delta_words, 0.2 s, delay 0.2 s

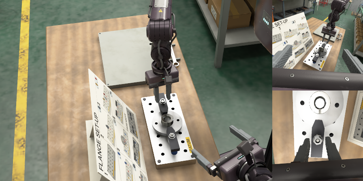R 57 1129 1078, 3 99 -11, -95 -1 -30, 33. L 170 868 667, -46 28 84, 85 -13 51, 110. Base. Camera 1208, -3 71 70, 100 4 0

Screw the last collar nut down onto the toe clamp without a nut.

R right 1 down 6 tipaway 6 ccw 34 tipleft 4 close 5 L right 0 tipaway 0 B500500500
